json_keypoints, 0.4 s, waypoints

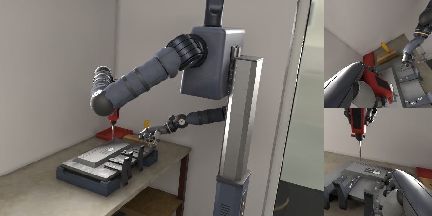R 367 -71 149, 19 57 -80, 98 -1 22, 16, tips 17 25 107, 17 69 108, 6 43 74, -10 40 66, -21 39 60. L 482 41 329, -1 -1 -100, -25 97 0, 36, tips 15 -22 124, 21 -73 126, 4 -73 126, -12 -70 121, -28 -69 109. Base. Camera -423 1335 794, 43 -86 -27, -88 -47 7
{"right": {"points": [344.9, -139.7, 244.9, 349.9, -71.0, 145.1, 384.7, -71.5, 152.9], "thumb": [16.7, 25.3, 106.6], "index": [17.3, 68.7, 107.9], "middle": [6.3, 43.2, 74.4], "ring": [-9.7, 40.0, 66.2], "little": [-21.5, 39.1, 59.8]}, "left": {"points": [483.0, 42.0, 448.8, 475.0, 68.5, 328.7, 489.0, 14.1, 329.0], "thumb": [14.8, -21.9, 124.2], "index": [20.7, -72.9, 125.6], "middle": [4.4, -73.4, 125.5], "ring": [-12.4, -69.6, 121.2], "little": [-27.9, -69.1, 109.3]}, "base": [0.0, 0.0, 0.000]}

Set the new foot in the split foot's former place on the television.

{"right": {"points": [351.4, -115.4, 213.7, 356.8, -46.8, 113.7, 391.9, -47.5, 121.6], "thumb": [16.8, 25.6, 106.9], "index": [16.5, 68.3, 107.7], "middle": [6.7, 43.2, 74.1], "ring": [-9.2, 40.0, 65.9], "little": [-20.9, 39.8, 59.5]}, "left": {"points": [483.3, 42.2, 450.0, 477.1, 61.4, 329.9, 487.5, 21.6, 330.1], "thumb": [15.3, -50.7, 115.3], "index": [20.1, -55.6, 121.5], "middle": [4.7, -64.2, 122.6], "ring": [-12.2, -64.4, 119.5], "little": [-27.8, -68.9, 109.3]}, "base": [0.0, 0.0, 0.001]}
